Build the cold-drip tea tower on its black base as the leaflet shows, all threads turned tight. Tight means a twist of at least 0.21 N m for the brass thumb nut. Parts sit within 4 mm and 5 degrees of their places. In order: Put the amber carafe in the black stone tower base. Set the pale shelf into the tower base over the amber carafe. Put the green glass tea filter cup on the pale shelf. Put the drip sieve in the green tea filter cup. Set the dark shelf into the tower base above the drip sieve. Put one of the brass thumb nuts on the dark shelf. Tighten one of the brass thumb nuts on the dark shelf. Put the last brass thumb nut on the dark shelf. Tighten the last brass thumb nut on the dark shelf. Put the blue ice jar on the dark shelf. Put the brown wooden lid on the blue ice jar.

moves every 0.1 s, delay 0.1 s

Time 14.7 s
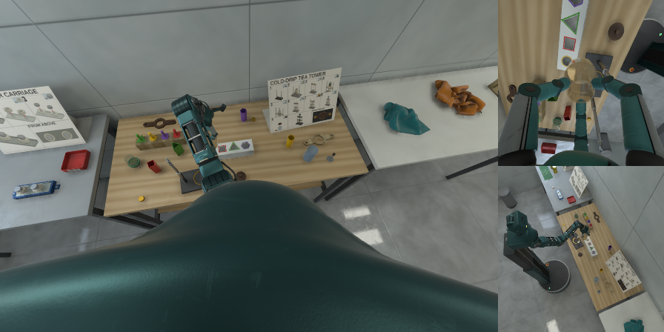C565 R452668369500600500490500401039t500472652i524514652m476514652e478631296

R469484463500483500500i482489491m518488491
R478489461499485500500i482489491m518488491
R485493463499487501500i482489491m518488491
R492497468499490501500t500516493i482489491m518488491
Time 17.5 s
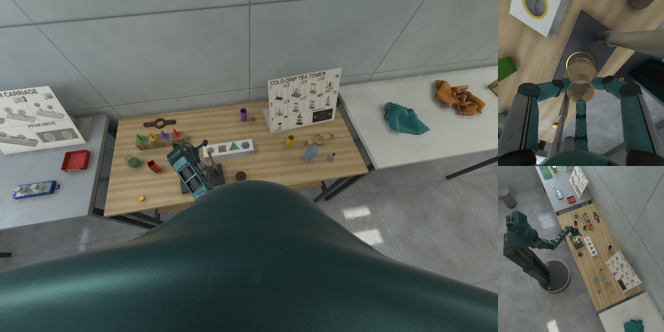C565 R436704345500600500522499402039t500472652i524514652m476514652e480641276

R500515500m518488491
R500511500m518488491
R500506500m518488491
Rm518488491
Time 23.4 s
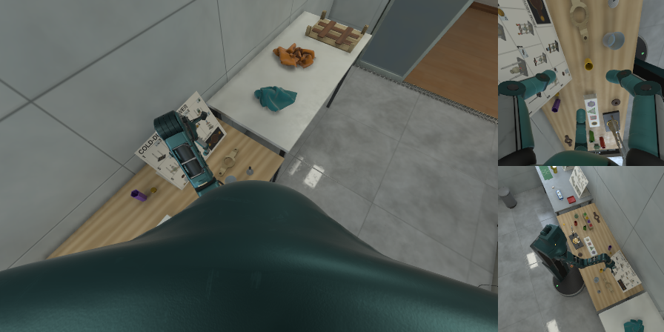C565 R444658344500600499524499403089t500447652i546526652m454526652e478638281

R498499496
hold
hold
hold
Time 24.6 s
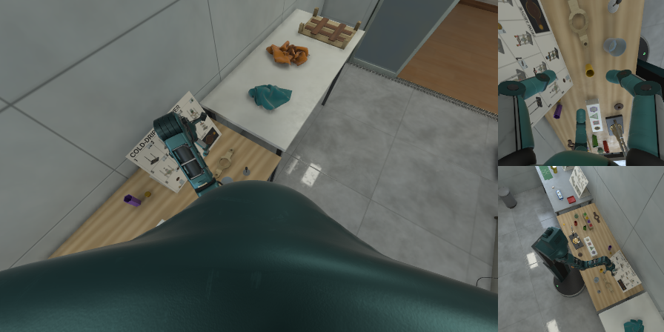C565 R444658344500600500524500403089t500447652i546526652m454526652e479638282

R500520500e500521500
R500513500e498519503
R500505500
hold
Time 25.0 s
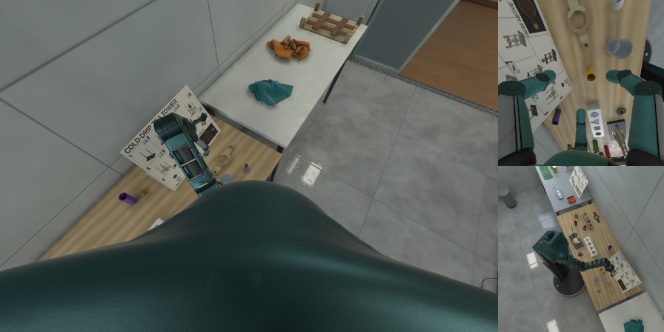C565 R444658344500600500525500403089t500447652i546526652m454526652e478638282

hold
hold
hold
R505512504
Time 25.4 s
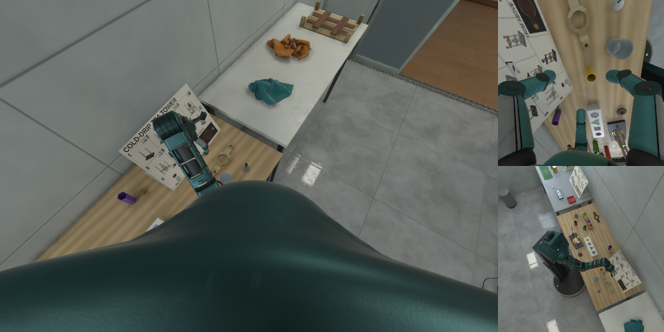C565 R444657344500600500524500403089t500447652i546526652m454526652e478638282

R510523510500501500500
R515533514500502500500
R518538517501503500500
R520544519501503500500
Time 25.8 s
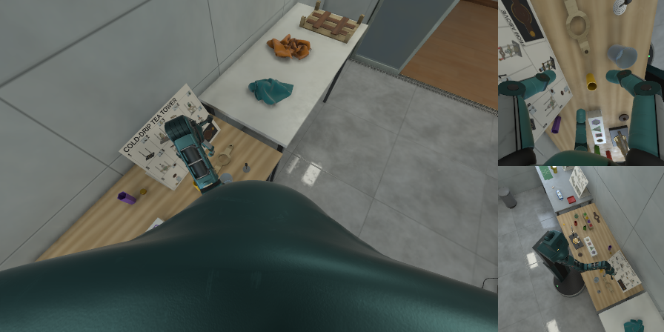C565 R449668348500600499523499403089t500447652i546526652m454526652e481640281

R520545521501504500500
R520546521500505500500
R520545522501506500500
R519541521501506500500
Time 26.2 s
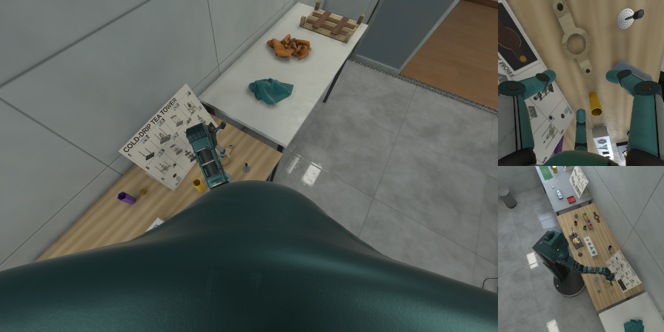C565 R457687357500600499517499401089t500447652i546526652m454526652e486641280

R517537519501506500500
R514530516501505500500
R511522513501504500500
R506512507
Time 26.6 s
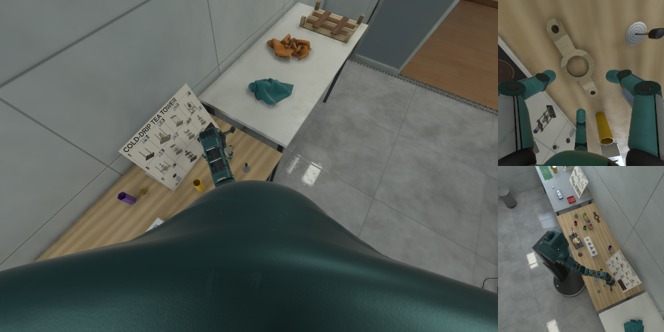C565 R464701364500600499509499400089t500447652i546526652m454526652e487639284

R502505503501501500500
hold
hold
hold
hold
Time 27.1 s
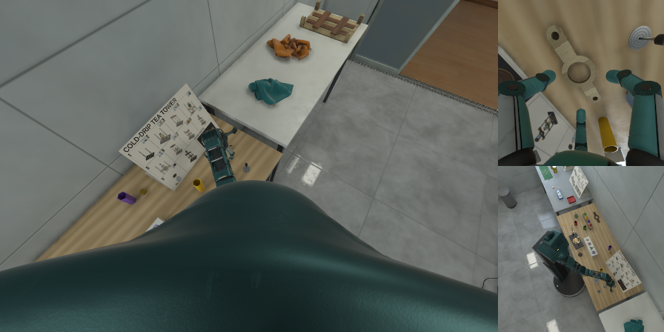C565 R465704366500600500507500400089t500447652i546526652m454526652e487638286

R501509503
R502519505
R502525505
R500526503
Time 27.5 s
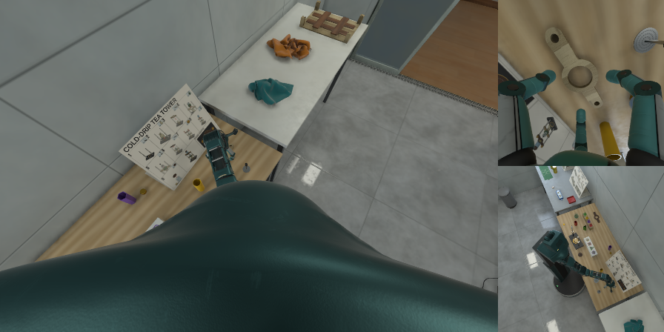C565 R465709367500600500507500400089t500447652i546526652m454526652e487638288

R500522501
R500517500
R500512500
R500510499
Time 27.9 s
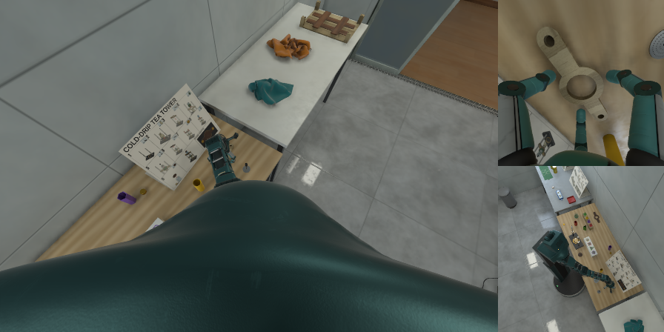C565 R465718367500600500507500400089t500447652i546526652m454526652e486635291

R500506500
hold
R500503500
Rm499501501
hold
Ri500500501
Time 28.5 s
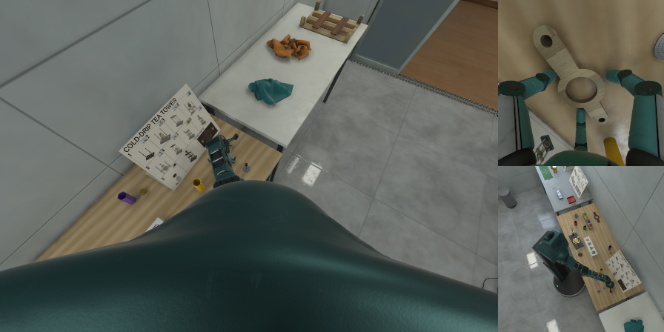C565 R465719368500600500507500400089t500447652i546527652m454526652e485634294

Rt500503501i497498501m502499501
Rt500509500i492496500m507496500
Rt500512500i489494500m510494500
Rt500511500
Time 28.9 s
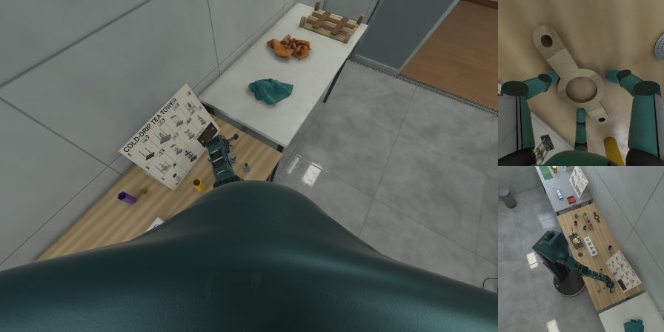C564 R465719368500600500507500400082t500453653i544525652m456525652e485634294

Rt500501500i495497500m509495500
Rt500502499m504498499
Rt500505499i491495499m508496499
Rt500508498i490494498m510495498
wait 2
R501495499t500510498i485491497m514492497
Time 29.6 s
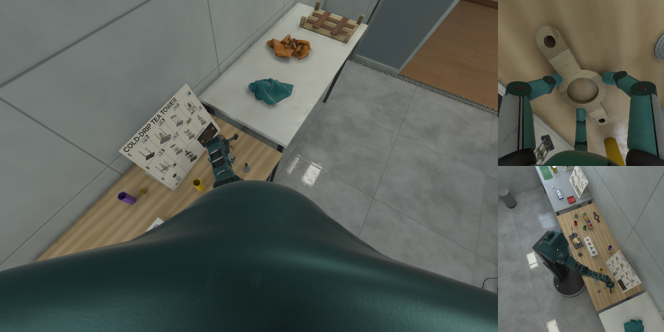C565 R465719368500600500507500400073t500458652i540523652m460523652e485634294

R501487499t500511497i483490496m517491496
R500477501501501500500t500512497
R500470500500503500500i483490496
R500462500500508500500
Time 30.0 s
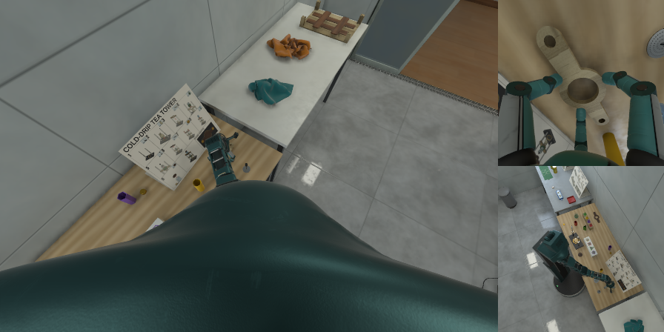C565 R465714367500600500506500400072t500459652i540523652m460523652e486636290

R500456501500512500500
R500452503500515500500
R500449505499517500500
R500447506499517500500
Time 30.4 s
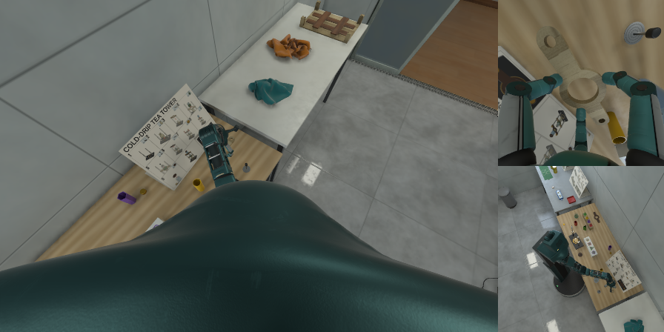C565 R465696368500600501491501400072t500459652i540523652m460523652e486637288

R500447507500517500500
R501448508500518500500
R502447508499518500500i482490496m517492497
R503448508499517499500
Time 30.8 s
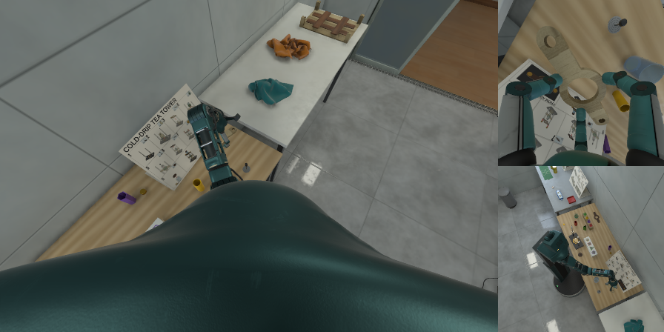C565 R466674370499600501466501406072t500459652i540523652m460523652e483633294

R504448507499517499500i482490496m517492497
R505451506499517500500i482490496m517492497
R506455503499516500500i482490496m517492497
R507463500499514500500i482490496m517492497
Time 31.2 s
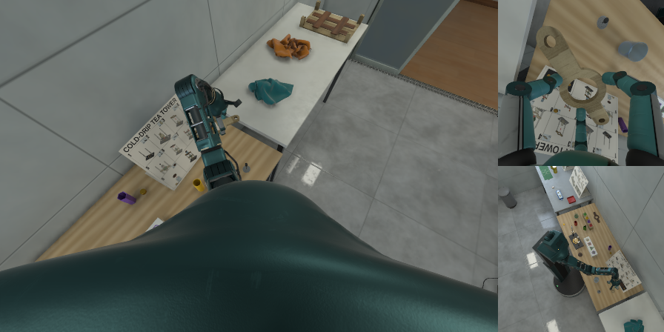C565 R467653373499600501444500417072t500459652i540523652m460523652e479625303

R507470499500511500500i482491496m517492496
R504483499500506499500m517492496
Rm517492496
R500500500i482491496m517492496
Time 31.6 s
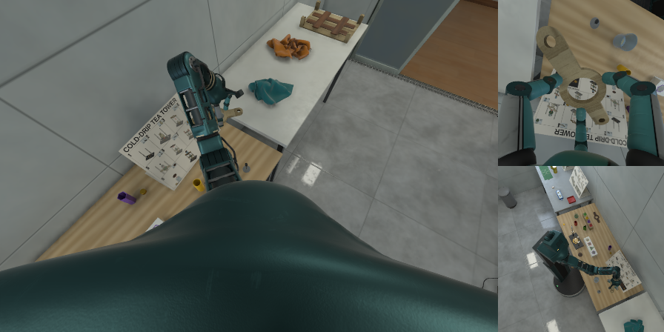C565 R470641373499600501432500427072t500459652i540523652m460523652e477620309

Ri482491496m517492496
Ri482491496m517492496
Ri482491496m517492496 B496500505
Ri482491496m517493496 B489500515
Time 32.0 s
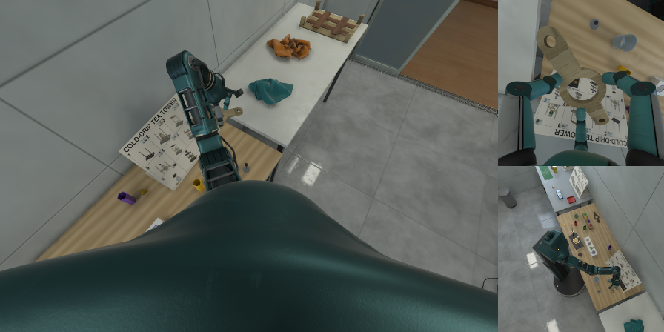C565 R470641373500600500432500427072t500459652i540523652m460523652e477620309

Rt500511498i482491496m517493496 B481500526
R498498496i482491496m517493496 B473499536
Ri482491496m517493496 B466499546
Ri482491496m517493496 B459498555
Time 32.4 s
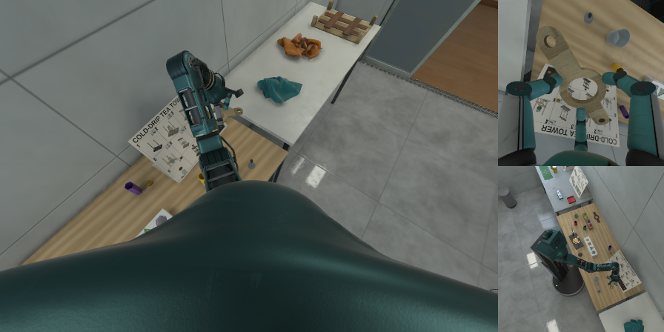C565 R470641373500600500432500427072t500459652i540523652m461523652e477619308

R500499498i482491496m517493496 B454497563
Ri482491496m518493496 B449497570
Ri482491496m518493496 B445496573
R500499498i482491496m518493496 B442496578
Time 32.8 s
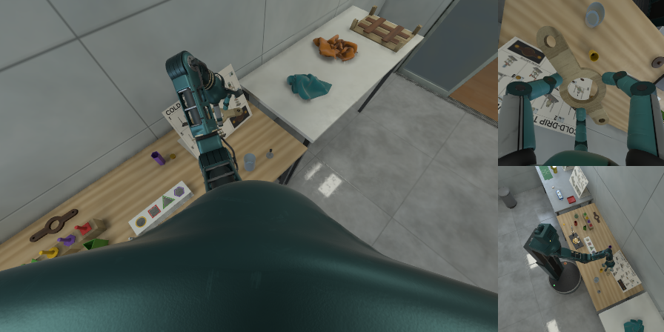C565 R469641373500600500432500427072t500459652i540523652m461523652e477620308

Ri482491496m518493496 B440495580
Ri482491496m518493496 B439495581
Ri482491496m518493496 B441495580
Ri482491496m518493496 B442496578
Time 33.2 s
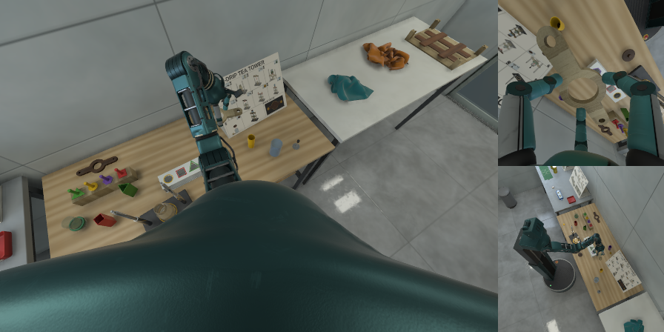C565 R469641373500600500432500427072t500459652i540523652m461523652e477620309

Ri482491496m518494496 B444496574
Ri482491496m518494496 B448496570
Ri482491496m518494496 B452497565
Ri482491496m518494496 B458497556
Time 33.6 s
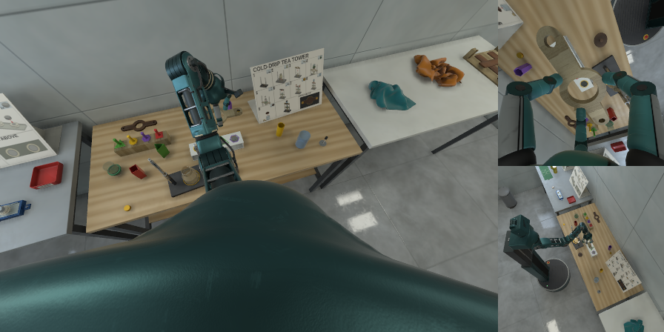C565 R469641373500600500432500427072t500459652i540523652m461523652e477620309

Ri482491496m518494496 B465498547
Ri482491496m518494496 B471498538
R502501503i482491496m518494496 B478499527
Ri482491496m518494496 B487499517
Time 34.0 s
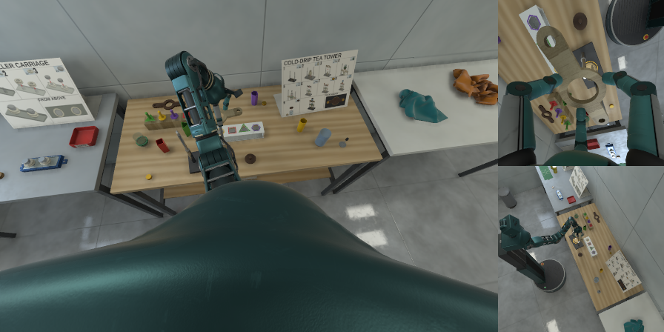C564 R469640373500600501432501427072t500459652i540523652m461523652e477620309

R503500502i482491496m518494496
R502501503499500501500i482491496m518494496
Ri482491496m518494496
Ri482491496m518494496
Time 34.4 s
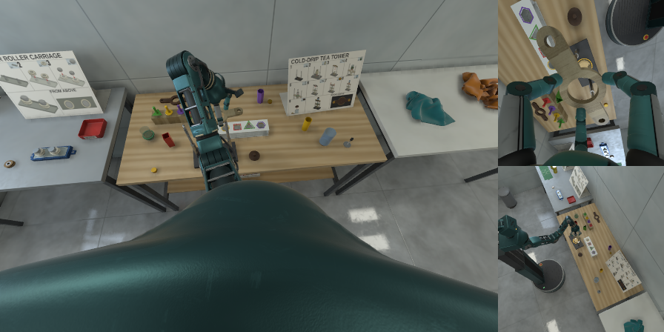C565 R470640373500600500432500427072t500459652i540523652m461523652e477620309

Ri482491496m518494496
Ri482491496m518494496
Ri482491496m518494497
Ri482491496m518494497
